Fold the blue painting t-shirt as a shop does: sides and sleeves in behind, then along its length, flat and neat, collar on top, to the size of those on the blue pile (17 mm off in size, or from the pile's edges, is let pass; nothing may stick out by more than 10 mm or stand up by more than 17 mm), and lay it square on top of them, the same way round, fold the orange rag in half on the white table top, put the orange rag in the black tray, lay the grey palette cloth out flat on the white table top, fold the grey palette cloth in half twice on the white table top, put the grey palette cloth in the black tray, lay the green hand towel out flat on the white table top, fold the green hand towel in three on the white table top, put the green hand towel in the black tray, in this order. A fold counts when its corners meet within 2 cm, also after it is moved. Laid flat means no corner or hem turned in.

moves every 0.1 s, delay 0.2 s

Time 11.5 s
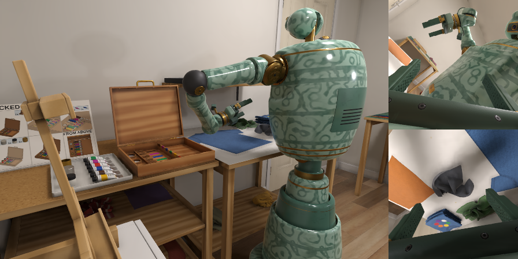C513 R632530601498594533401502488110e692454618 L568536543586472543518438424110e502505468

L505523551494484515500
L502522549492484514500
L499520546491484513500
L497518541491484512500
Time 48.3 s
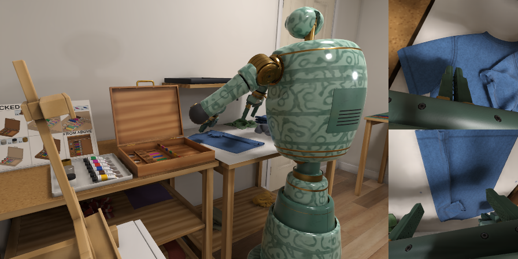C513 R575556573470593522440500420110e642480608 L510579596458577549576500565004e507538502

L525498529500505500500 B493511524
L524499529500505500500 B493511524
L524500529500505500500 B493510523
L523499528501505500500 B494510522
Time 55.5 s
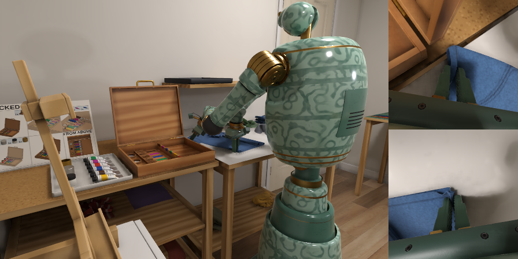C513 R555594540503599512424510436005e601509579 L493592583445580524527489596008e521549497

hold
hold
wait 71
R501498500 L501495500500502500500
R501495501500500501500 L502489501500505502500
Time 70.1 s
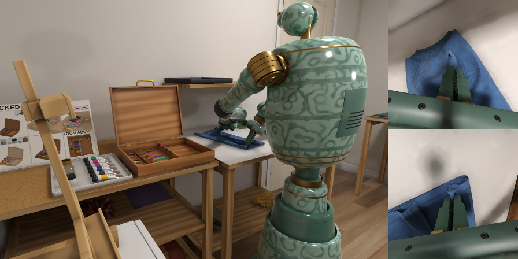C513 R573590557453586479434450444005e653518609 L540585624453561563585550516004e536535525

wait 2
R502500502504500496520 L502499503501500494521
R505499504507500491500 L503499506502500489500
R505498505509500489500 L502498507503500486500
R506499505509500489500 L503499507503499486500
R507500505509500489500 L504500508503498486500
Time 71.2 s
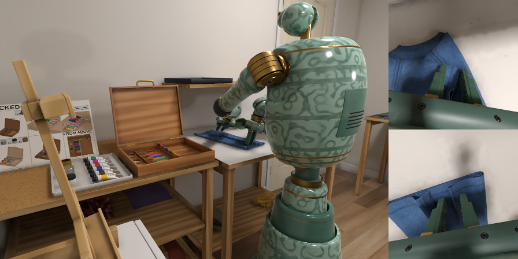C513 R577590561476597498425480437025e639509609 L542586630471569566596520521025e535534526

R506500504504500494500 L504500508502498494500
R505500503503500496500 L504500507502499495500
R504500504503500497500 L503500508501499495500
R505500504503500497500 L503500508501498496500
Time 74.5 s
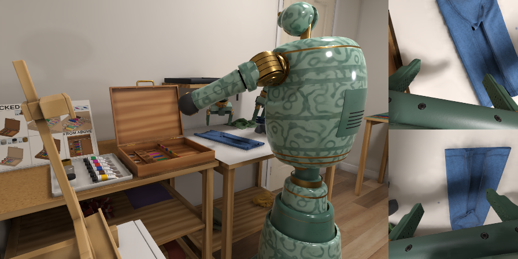C513 R592558579476596517440500420110e656478613 L534562567495591542599500510110e496524485

R500500500500500500500
hold
R500500499500501500460 L502500499500501500460
R500503498497507501460 L507502498500504501460
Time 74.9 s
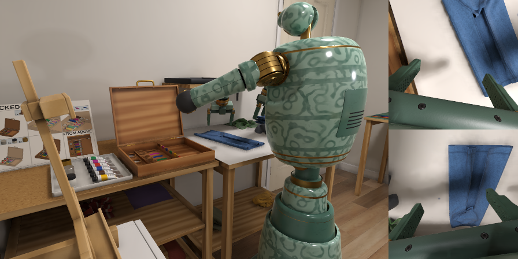C513 R593556581475595518442500418110e659476613 L535561561497593538600500508110e495522482

R501508496494514502460 L511506497500508501460
R502510496492517502465 L514508497500509502462
R501510496492517502500 L514507497500509502500
R501510495492517502500 L515507496501510502500
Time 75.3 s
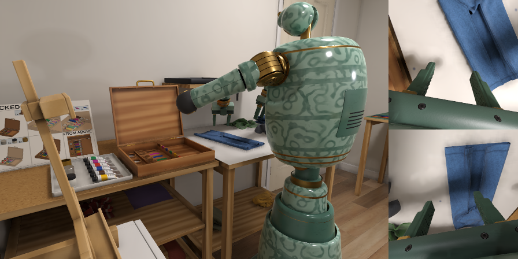C513 R593558580476596516434496425060e659479614 L537563560498593538600501502063e495523483

R501510495492517502500 L514508496501510502500
R501509495492517502500 L514508496500510502500
R501509495492518502500 L515508496500510502500
R501510495493517502500 L514507496501510502500
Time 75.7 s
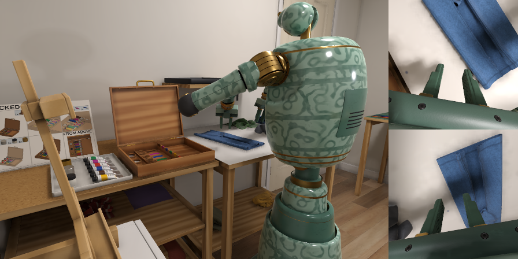C513 R593563578477597511418486445034e660486614 L543566559501592539599505488034e497526483

R500510495493517503500 L514507496501509502500
R500509495492517503500 L514507496500509501500
R501509495492517502500 L515508496500510501500
R501510495492517502500 L514508497501510502500
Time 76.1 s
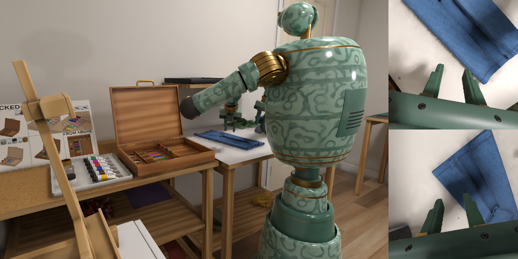C513 R593567576476597506407479470034e662493615 L549570558503592539596508474034e499529484

R501510495492517502500 L513507496501510502500
R501509495493517502500 L514507496500510502500
R501509495493517502500 L514507496500509502500
R500509495492517502500 L514508496501509502500
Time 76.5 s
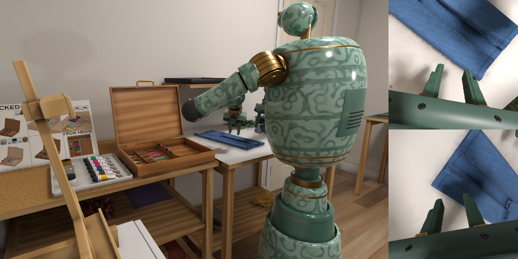C513 R593571574474597501403474498034e665500614 L555573556507592539591510460034e500532485

R500509496492517502500 L514508496501510502500
R500509496493517503500 L514507496500510502500
R500510496493517503500 L514507496500509502500
R501510495492517502500 L514508496501509502500
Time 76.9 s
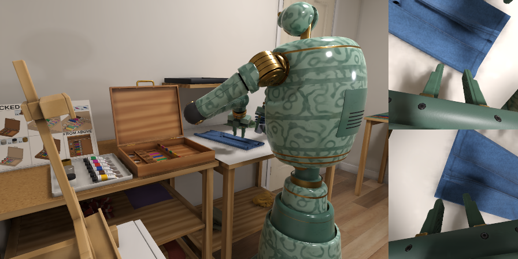C513 R593575572472596497407473526034e668506613 L561577555509592538584514447034e503534486

R501509495492517502500 L514508496501510502500
R500509495492517502500 L514507496500510502500
R500509496493517502500 L514507496500509502500
R500509496493517502500 L514508496501509502500
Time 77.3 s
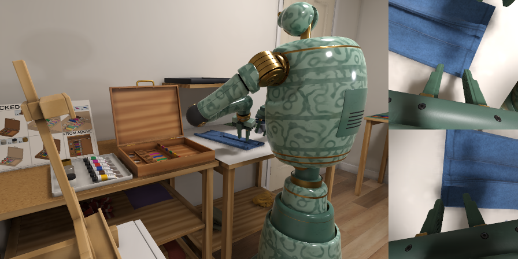C513 R594579570467594494418475552034e672513611 L567580553512592537575517436034e505537488

R500508496493516502500 L513507496501509501500
R500505497495510502500 L508504497500506501500
L503501499
hold
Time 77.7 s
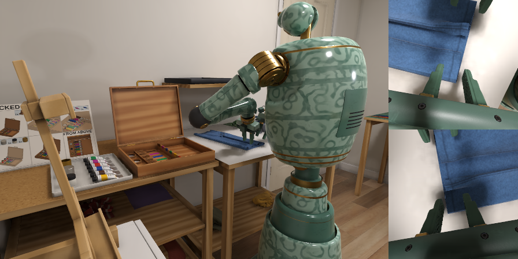C513 R593583569463593492434480573034e676520609 L573583552514592536565519426034e507539489

hold
hold
R501500500
R501503500 L500502500
R500507500 L499506501
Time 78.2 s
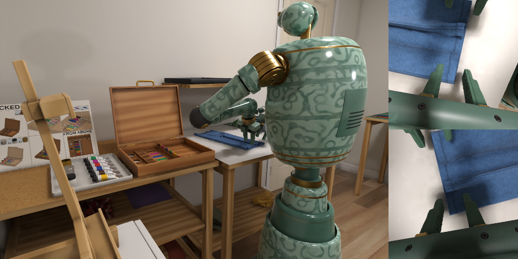C513 R593584568462592492437481575034e677520608 L574584552514592536564519425034e508540490

R500510500 L499510501
R500511500 L499511501
R500511500 L499510501
R500510500 L499510501
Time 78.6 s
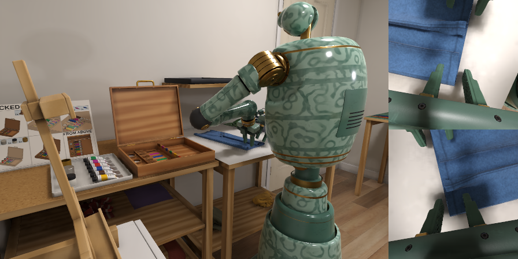C513 R593587569462592492437481575034e677522607 L573587552514592536564519425034e508540489

R500509500 L499509501
R500507500 L500506500
R500505500 L500505500
R500504500 L500504500
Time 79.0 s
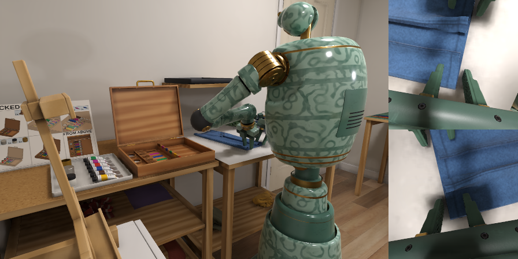C513 R593591569462592491437481575034e677524606 L573591553514592536564519425034e509542488

L500503499
R500503500
hold
hold
R499503501501500500497 L499503501500500500497
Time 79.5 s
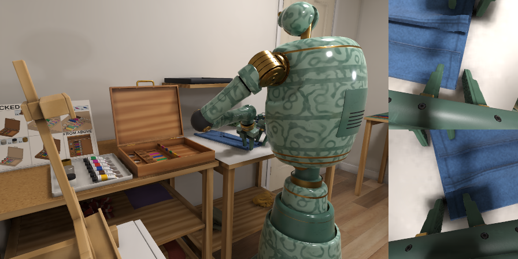C513 R593592569462592491437481575034e677525606 L573592553514592536564519425033e509542487

R498503502 L499503502
R497502504501500500497 L497502504500500501497
R496502505 L496502505
R495502506501500501497 L495502505501500501497
R495501505 L496502505
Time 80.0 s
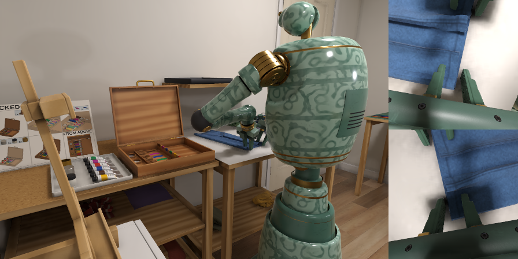C513 R593592568463592491436482575030e676525606 L573592553515592535564518425028e509542487

R495501504501500501497 L496501505501499500497
R496501504 L495501506
R496501504500500501497 L497501505501500501497
R497501503 L497501504501500501500
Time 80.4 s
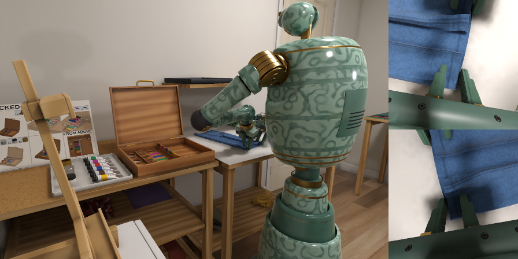C513 R592592570463592491436481575025e675524606 L572592554515592535564518425024e509542487

R498500502500501501497 L499501503501500500497
L499501502
R499500500500500500497 L500501501500500500497
hold
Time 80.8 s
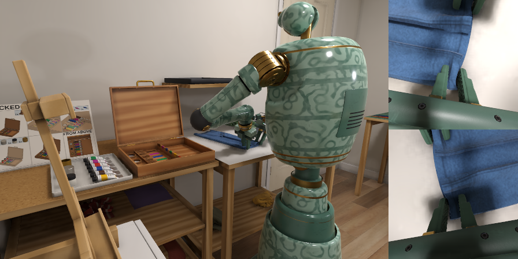C513 R591593571462592491437481575020e675524607 L571592555515592536563519425018e508541488

R500500500500500500497 L500500500500500500497
hold
R501500500500500500497 L501500500500500500497
R501500500500500500493 L501500500500500500494
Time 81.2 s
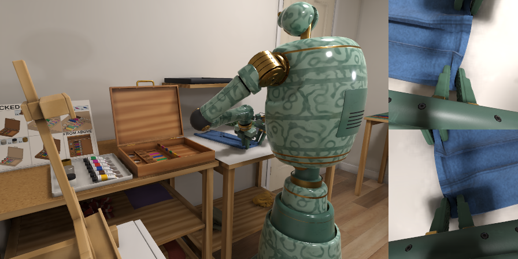C513 R591593571462592491437481575015e675524607 L571592555515592535563519425012e509541488

R500500499500500500494 L501500500500500500495
hold
hold
hold
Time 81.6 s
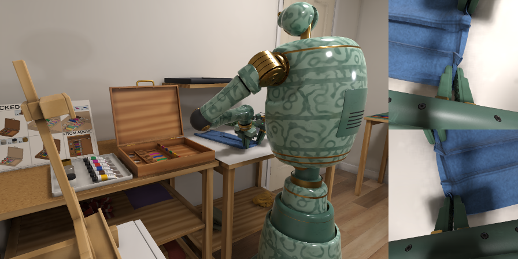C513 R591592571462592491437481575004e675524607 L571592555514592536563519425007e509541488

hold
R501495499 L501495499499500499500
R501488499499500499500 L501489498
R501485499498500498500 L501486498499500499500
R501485499498500498500 L501485498498500498500
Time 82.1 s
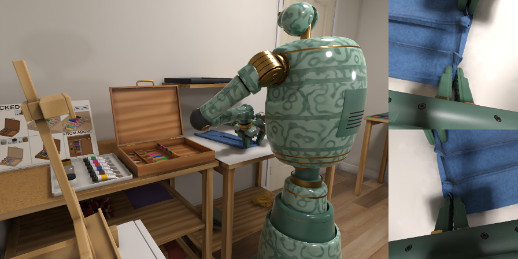C513 R591591571462592491437481575004e675524607 L571591555515592535564518425007e508541488

R500485499498500498500 L501486498498500498500
R500486499 L501486499498500499500
R500492499499500499500 L501492499
hold
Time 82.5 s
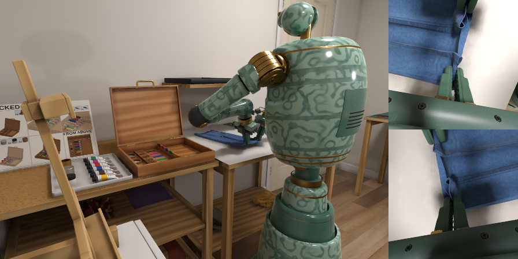C513 R591585571465593489436485575004e675521608 L571585554517593533564515425007e507538490

R500499500
hold
hold
hold
R504494495498500500500 L504493495499500497500
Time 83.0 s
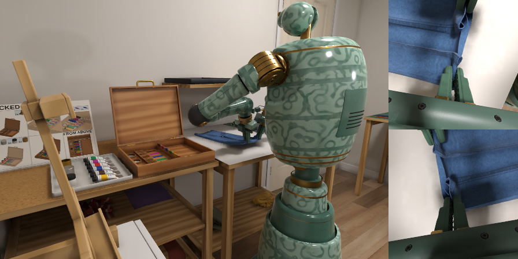C513 R591583571466593488436486576004e674519609 L571584554517593532564514425007e506537491

R508488490496500499500 L508487491498500495500
R510485488495500499500 L509485489498500495500
R510485489494500499500 L509485488498500495500
R510484488493499498500 L510484487496500494500
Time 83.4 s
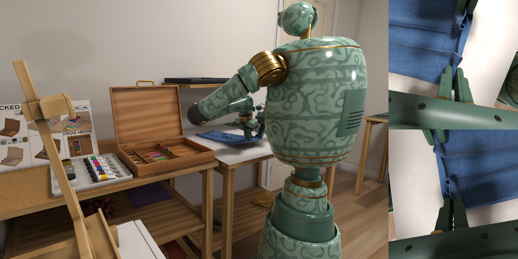C513 R593580568466593485436489576004e676519609 L574580552521593531565510424007e506536491

R511483487493499497500 L511483487495500494500
R511482486492500496500 L511482487495501493500
R511482486492500496500 L511482487495500493500
R509481488492500497500 L510481488495500493500
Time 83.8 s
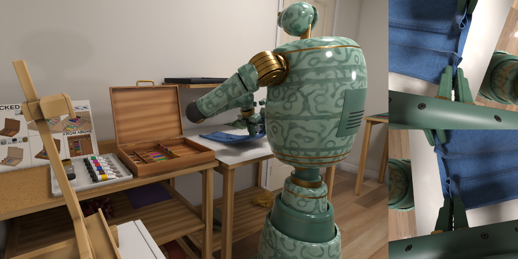C513 R598573563469592475435499576004e679516609 L578573547529592526565501424006e504534491

R508480490492500497500 L509479489495500493500
R508479490492500496500 L508478491495500493500
R507479491492500496500 L507479492495500493500
R505481494494500497500 L505481494496500494500
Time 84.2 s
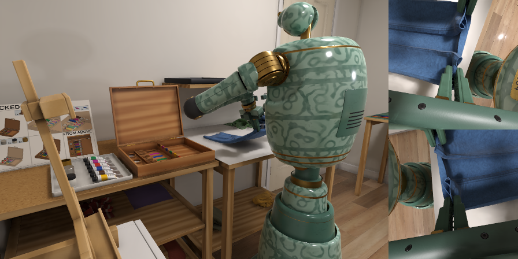C513 R602565558474590465436511576004e681513610 L582565542539590520565489424006e502530492

R502483497495500498500 L502483497497500495500
R501484499496501499500e501491502 L501484499498500496500
R500484499496501499500 L500484500498499496500
R500484499496500499500 L500484500498499496500
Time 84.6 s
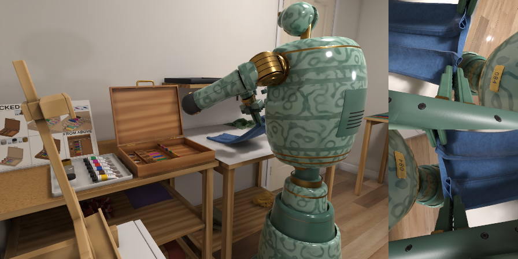C513 R604557556478588457437520575004e682510610 L584557540546587515563479425006e500526493

R500485499496500499500 L501485499498500496500
R501491500 L501491500
L500497500
R500499499
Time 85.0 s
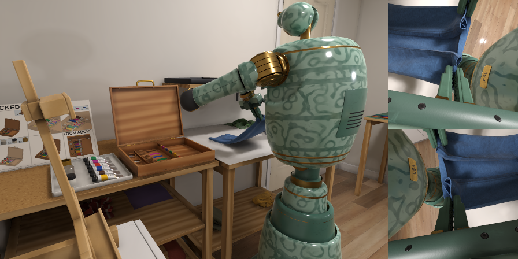C513 R604551556479586453437525574004e682507611 L584550540551585513562474426006e498522494

hold
hold
hold
hold
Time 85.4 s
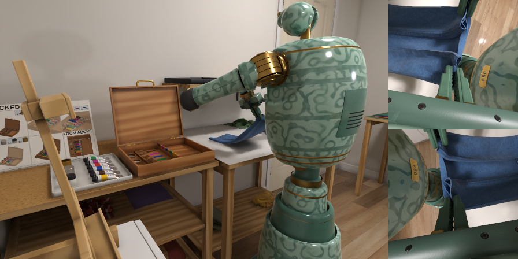C513 R604550556479585453437525574004e682507611 L584550540551585513562474426006e498522494

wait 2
R500500500499500499500
R498503503497500498500 L499503502497500498500
R496507505495500496500 L496506504495500495500
R496508506494500495500 L495508506494500494500
R495507506494500495500 L494508506494500495500
R493506508494500495500 L494506508494500495500
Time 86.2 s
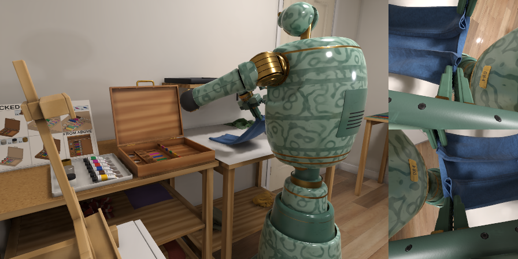C513 R603552557481584449438530573004e681508611 L583552541554584510561469427006e498523493

R492504510494500495500 L492504510495500496500
R491504511495500495500 L491503511495500496490
R491503511495500496500 L491503511495500496500
R492501509497500497500 L492501510496500497500
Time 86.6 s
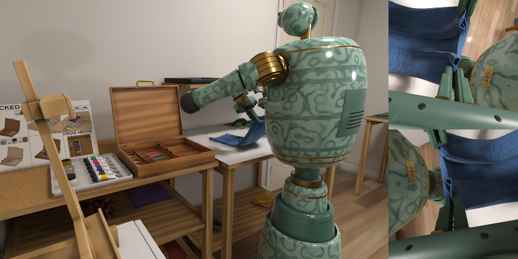C513 R600554561488580442441541569004e677509612 L580555544560580503559459431006e498524492

R492499509498500498500 L492499509
R492498509 L492498508499500499500
R493497509 L493498508
R493498508499500499500 L493498509499499499500
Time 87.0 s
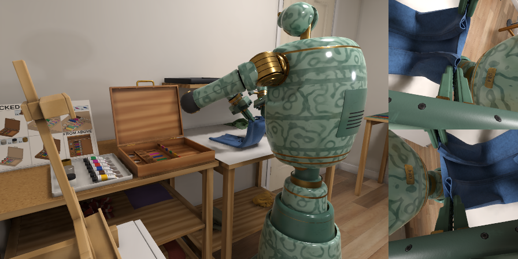C513 R596555565492577437443548567004e672510612 L576555549563578498557452433005e499524493

R494498507 L494498508
R496499505 L496499505499500499500
hold
hold
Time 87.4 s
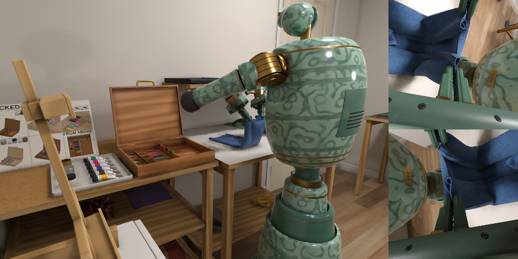C513 R593554569493577436444550566004e669509613 L573554553564577497556450434005e499523494

L500499499
hold
hold
hold
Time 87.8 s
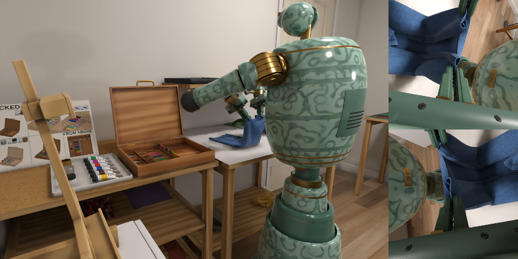C513 R593554569493577436444550566004e669509613 L573554553565576497556450434005e499523494

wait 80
R493500509504501506500 L493501509506499503500
R485501518508502511500 L485502518513499506500e500504495
R482501522509502513500 L482501521515498508500e500505494
R483502521509501513500 L482502521515498508500
R485505519509501512500 L484505519514499507500
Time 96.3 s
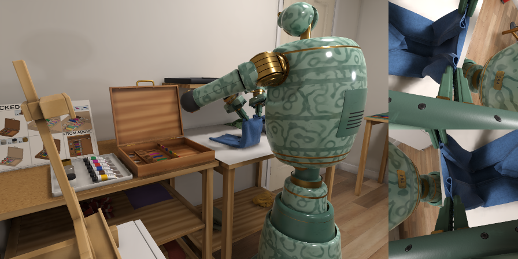C513 R589555573485579441441541570004e670509613 L569555557562579504558458430005e499523493

R487508516508501510500 L487508515512499505500
R488509515507501509500 L488509514510499505500
R488508514507501509500 L488509514510499506500
R489508514507500509500 L488509514510500505500
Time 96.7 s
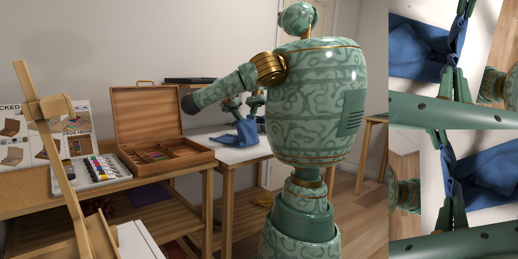C513 R583557581471582451437522574004e671510612 L562557565553582521563478425005e499526491

R489509514507500509500 L488508514510500505500
R488510514507500508500 L488510514508499505500
R488511514506500506500 L489511514507499504500
R489512515505501505500 L488512514507500504500
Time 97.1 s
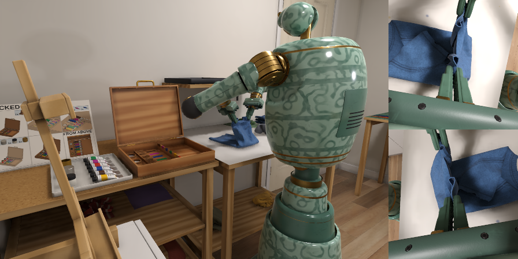C513 R577561588460582459435505576004e672512612 L557561571547582533564494424005e500529489

R488512515505501505500 L488512514506500504500
R488512514505500505500 L488512514506500504500
R489511514505500505500 L488512514506500504500
R489511513 L489512513
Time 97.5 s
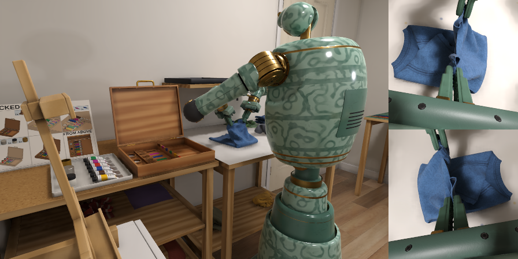C513 R572566594452581466436494576004e671515611 L552566577542581541565505424005e502533488

R490511512 L490511512
R491511511500500499500 L490511511499499501500
R491511512 L490511511
R490511512500500499500 L490511511499500501500
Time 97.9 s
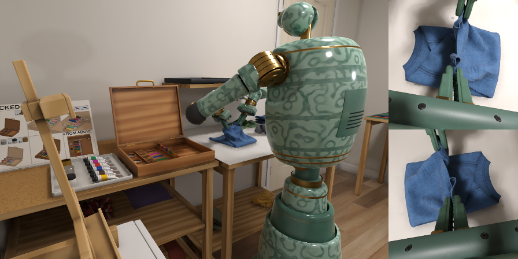C513 R567571600449580469436488576004e667518610 L547571583539580545564511424005e504535490

R490512512500500498500 L490511512499500500500
R489511514499500497500 L489510514497500499500
R488510515497501496500 L487510515495500498500
R487510515496501495500 L487510515494500497500
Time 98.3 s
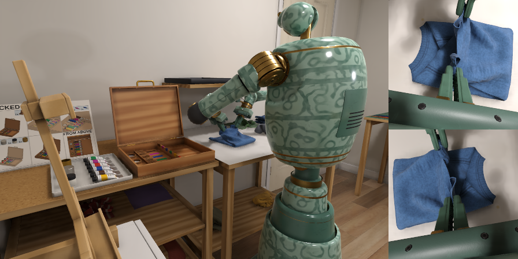C513 R563576605451581469435490576004e661520609 L543576588539581543564510424005e506536494

R488509514496500495500 L488509514495499497500
R493505509498500497500 L493505508497499498500
L497501503
hold
